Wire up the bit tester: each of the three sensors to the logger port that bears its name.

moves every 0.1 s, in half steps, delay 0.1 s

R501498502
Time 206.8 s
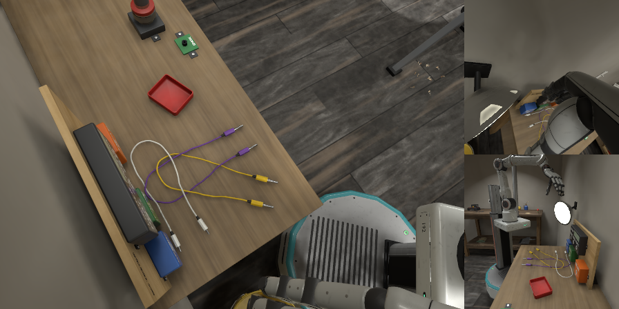C570 R532578224500600500402500522136t521485675i530648677m506649678r482650673l460647646e666517248

B501497500
B503488500
B506477500
B509466500
B512457500
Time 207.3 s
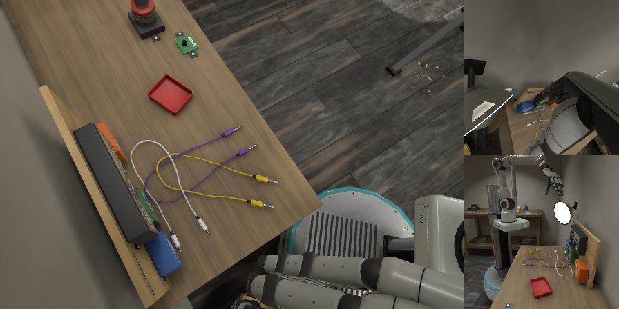C570 R532577231500600500402500522136t521485675i530648677m506649678r482650673l460647646e665517254

B514448500
B515443499
B516439499
R501500502 B516438500
B516440500
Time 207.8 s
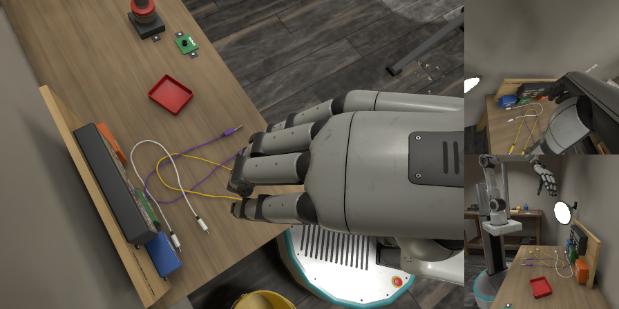C570 R530578266500600500402500522136t521485675i530648677m506649678r482650673l460647646e664517291

B515443500
B514447500
B512454500
B510462499
B507473499
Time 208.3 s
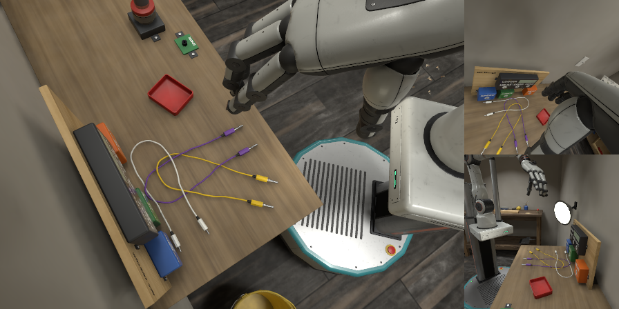C570 R529578295500600500402500522136t521485675i530648677m506649678r482650673l460647646e662517319

B504483500
hold
hold
hold
hold
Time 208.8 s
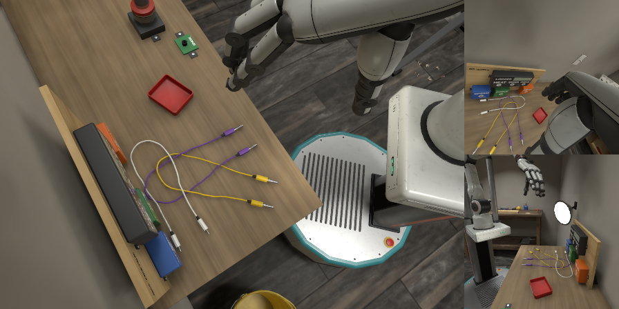C570 R529578298500600500402500522136t521485675i530648677m506649678r482650673l460647646e662517323

hold
hold
Ri498500500m500486500r500495501
Ri495500500m500451489r500467498l502482507
Ri493500499m502423457r502419471l506440504
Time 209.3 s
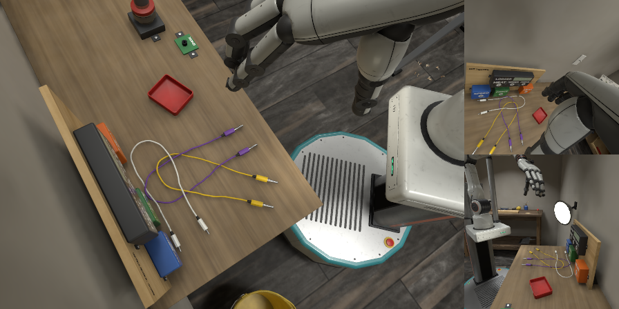C570 R529578299500600500402500522132t521485675i528648677m506628676r482638674l461643648e662517323

Ri494500499m503434436r503418436l510413471
Rm504467448r503451428l508434436
Rm501492476r501488453l503472441
Rm500498490r501500483l500498468
Rm500499493l501500494
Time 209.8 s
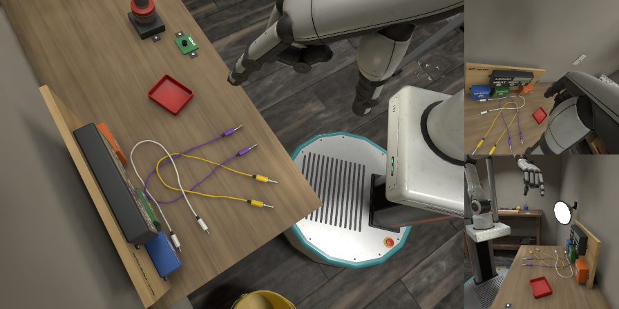C570 R529578299500600500402500522100t521484675i522648676m509562612r485557596l469554591e662517323

Rm500500495r500500498l501500497
R497512500500498503500t500505501i500487502l501501497
R493532498500496510500t500511501i500482502r500500499
R487558492501492514500t500512501i500483501l500501499
R480576487502488519500t500513500i500487500
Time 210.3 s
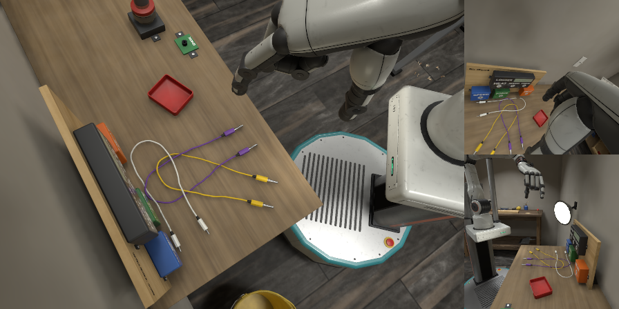C570 R527584298494600501402494518080t522495677i522631678m509562605r486557594l470555585e664517323

R475592487499484518500t500512500i500487500
R471598485499482516500t500513500i500487500
R469594486498484511500t500513500i500487495
R468596484497482510500t500512500i500488487
R466594485496482508500t500510499i501488480
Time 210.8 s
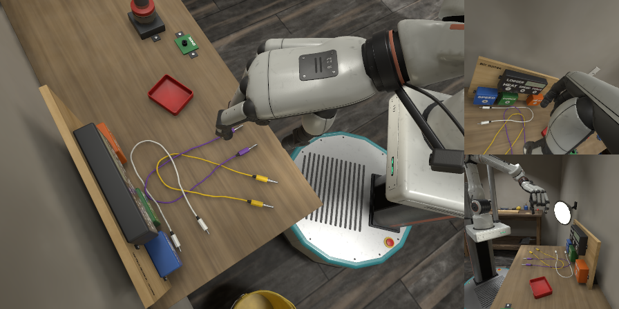C570 R518610293483599498401483502049t522515677i522608672m509562605r486557594l470555585e656516321

R466594485495484506500t500509494i502490485
R468590487492486503500t500510486i502490492
R472584489490488503500t501509483i502490498
R470576493488492504500t500505489i501494500
R468578491486492501500t501507491i500495500
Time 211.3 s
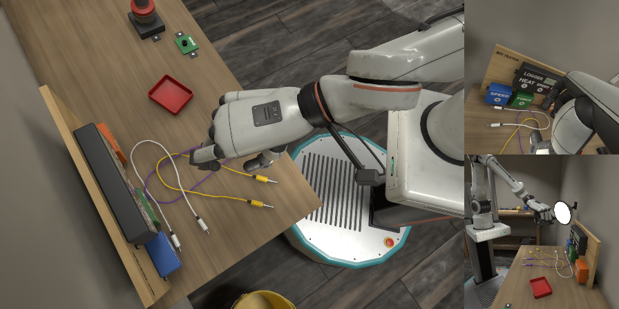C570 R509634288482598490402481491026t523530659i525592657m509562605r486557594l470555585e634517317

R467584490480490497500t502511495
R467586490477488493500
R468576491476490491500t501507499
R470574490473488488500t500503500
R472572489475486484500
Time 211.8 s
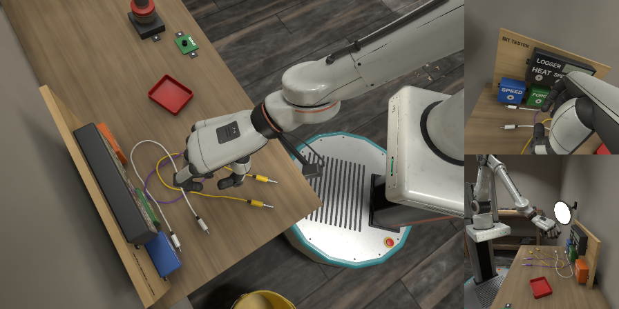C570 R500657283492595469402487484013t524542655i524591657m509562605r486557594l470555585e607526317

R474574485477482480500t500497500
R476572481481480482500t500502498i501495498m500500499r500500498l501500498
R484566479488484484500t500502500i500499500m500500501r500501500l501500500
R493556478493492490500t500504499i500496499m500500499r500500499l500500499
R500534483498496497500t500501501i499502501m500500501r500500501l500500501
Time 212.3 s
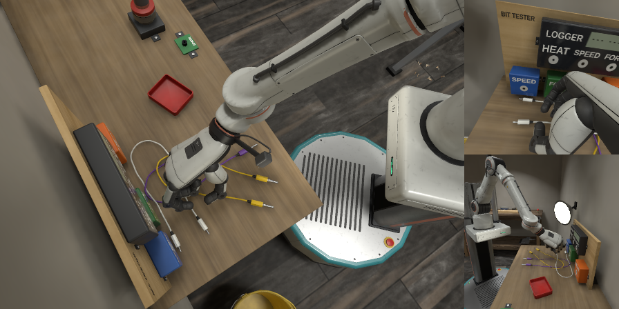C570 R496674277513589457404500471011t524543654i525589656m509561605r486557593l470555584e587539319

R501512494i500501500
hold
hold
hold
hold
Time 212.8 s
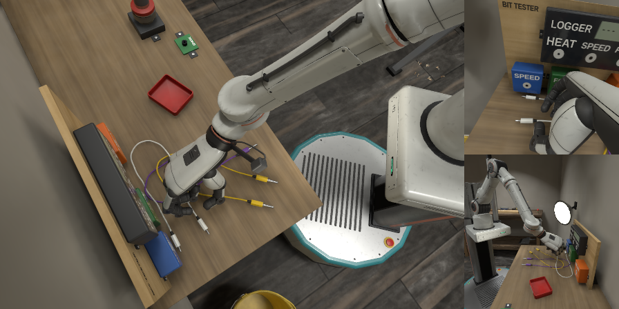C570 R496677276514589457405500470011t524544655i525590656m509561605r486557594l470555585e584543318

hold
hold
R503496500
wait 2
R503500500
R506510488
R508522474500502500500
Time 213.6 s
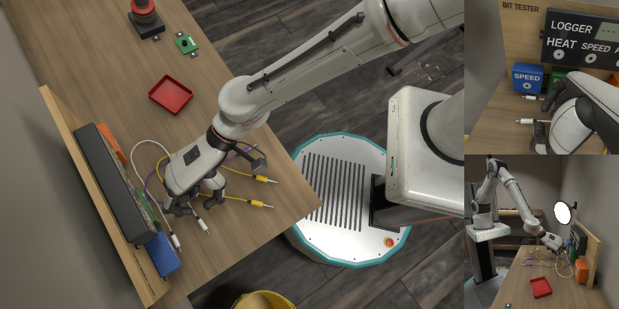C570 R496678275514589457405500470011t524544655i525590656m509561605r486557594l470555585e584543318

R510530470
R509532473
R507530482
R504524492
R503512498
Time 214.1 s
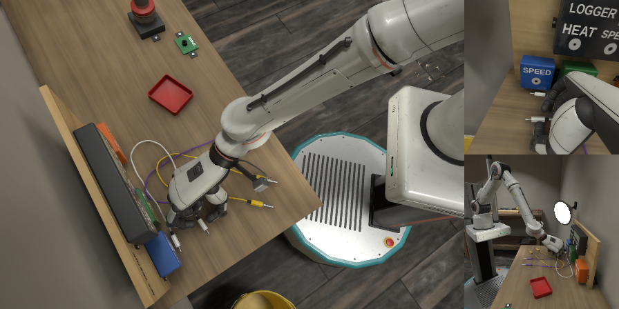C570 R498685269514589457404501471011t524544655i525590656m509561605r486557594l470555585e580547315

hold
hold
R503502500500502500500
Rt500504501i500496501
hold
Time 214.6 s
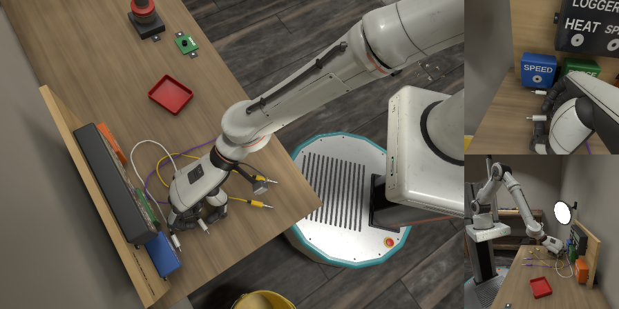C570 R498687268513589457404500471010t525544654i525589656m509561605r486557594l470555585e580547314

Ri500496500
R504502502t499503500i500495500
hold
Rt499503500i501495500
Rt499503500i500495500
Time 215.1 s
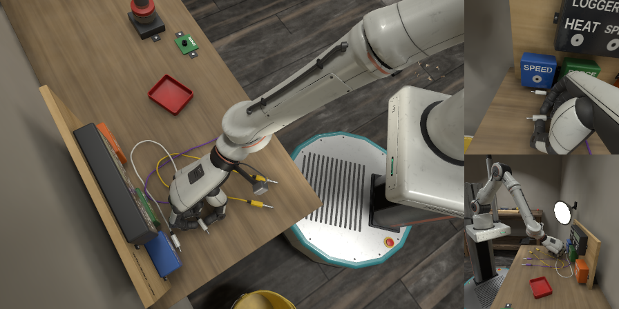C570 R498687268513589457404500472002t525549655i525583657m509561605r486557594l470555585e580547314

Rt499503500i500495500
Rt499499500i500499500
Rt499501499i500498499m500501499r500500499l500500499
Rt500503498i501496498m500500496r500500496l501500496
Rm500500495
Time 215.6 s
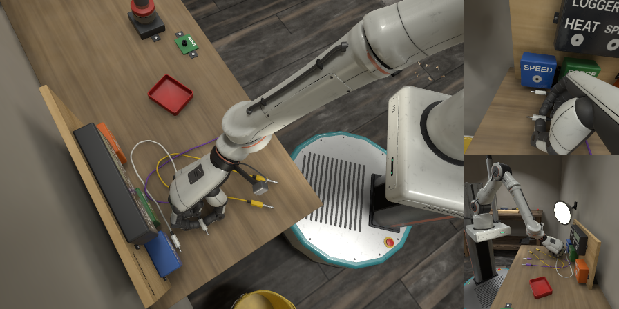C570 R498687268513589457404500472000t525550654i526580656m509562604r486557593l470555584e580547314

Rm500500495r500500496l501501496
Rm500500495r500500496l501501496
hold
Rt499503500m500500496r500501496l500501497
Rm500500496r500501496l500501497
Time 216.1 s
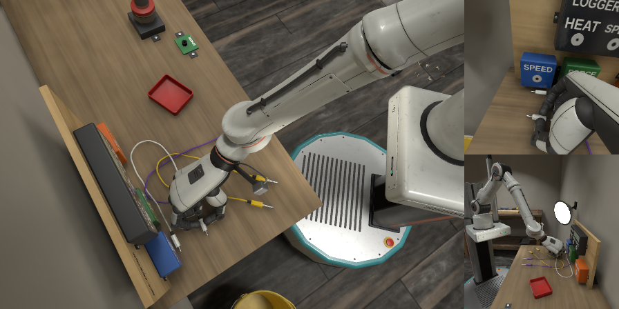C570 R498687268513589457404500472000t525551654i526578656m509562597r486557587l470556578e580547314

R503492500t500507498i501494497m500501497
R503476500t501513495i502489494m500501498r499502498
R502462503t501514494i502488494m500501498r499502498l500501498
R499456508501504502500t500508496i501492496m500501497r499501498l500501498
R493462518503514500500t500505497i501494497m500501497r500501497l500501498
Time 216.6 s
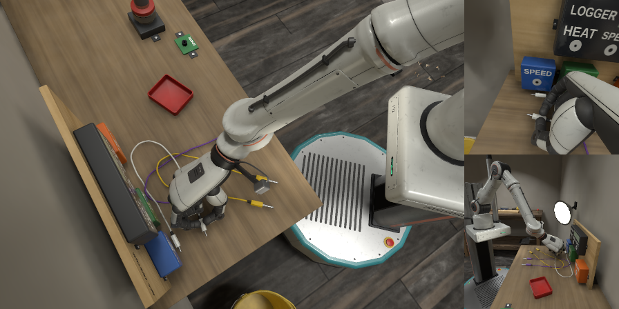C570 R498682269513589457404500472000t525552654i526578656m509563592r486559582l469558574e584543314

R486468528506524498500t500506497i501493497r500502498l500501498
R480476540506530495500t501508496i502492496
R473482551506536495500t501510495i502490495m500500499
R472488556506536495500t501512494i502489494
R470490560506538495500t501514493i502488493
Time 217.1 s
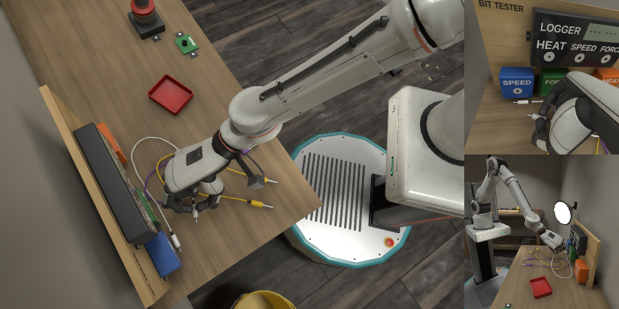C570 R493675277505591458400503495000t525552654i527577656m509564589r486561580l469559572e588539315

R470492563506538495500t502515492i503486492
R470494563505536496500
R467494563505538496500t501516492i502485491
R467496565505538496500
R467496565504538499500
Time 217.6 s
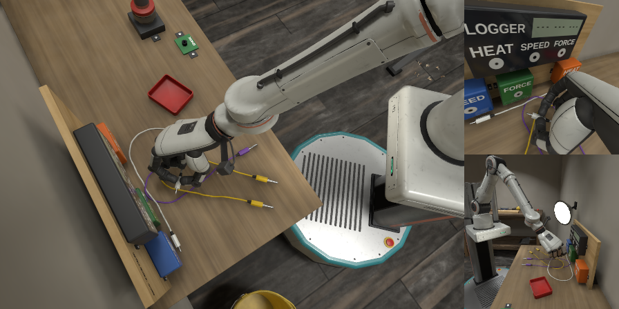C570 R482674295494592462406508534000t525552654i526577656m509564589r486561580l469559572e589538316

R462494566504538499500
R461494565504538499500
R458494564504538499500
R457496563502538496500
R458498557498536494500
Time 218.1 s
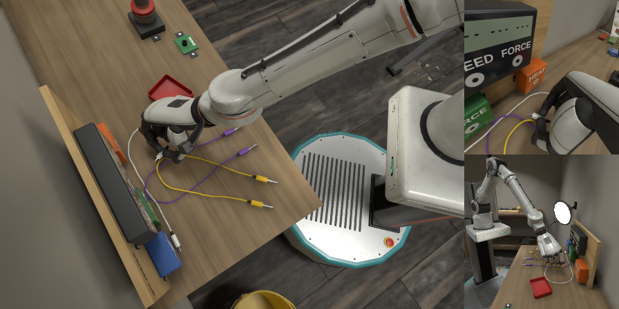C570 R471674313483593468424509565000t525552654i526577656m509564589r486561580l469559572e584542318

R457502550493534490500
R459502541487532490500
R461504525487526492500
R463508508489518496500
R473506498492508499500
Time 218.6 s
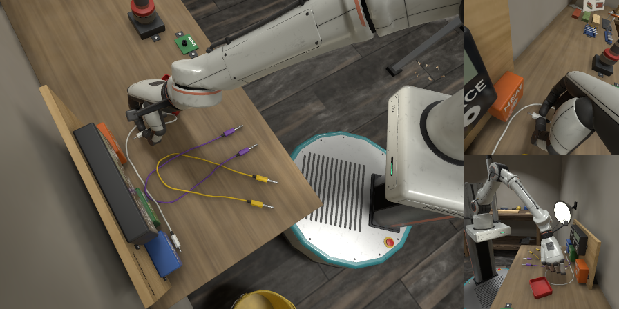C570 R460675323482592465446521581000t525552654i526577656m509564589r486561580l469559572e578550320

R489500498
hold
Rt501512495i502489494r499501499
R501498502t500507497i501493497m500501499
hold
